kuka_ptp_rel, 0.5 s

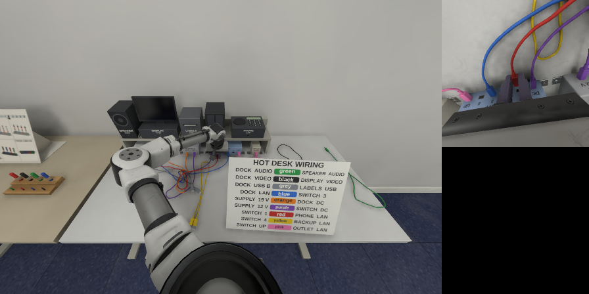R joints -47 92 104 92 -80 -66 -48, 838 19 31, 24 0 -97, 0 100 0, 13. Torso joints 653. Base. Head 0 43. Camera 253 0 650, 73 0 -68, 0 -100 0

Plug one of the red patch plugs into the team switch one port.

PTP_REL {A1 0.04, A2 -0.12, A3 0.03, A4 -0.16, A5 0.07, A6 0.04, A7 0.09}
GRIP(0.0)
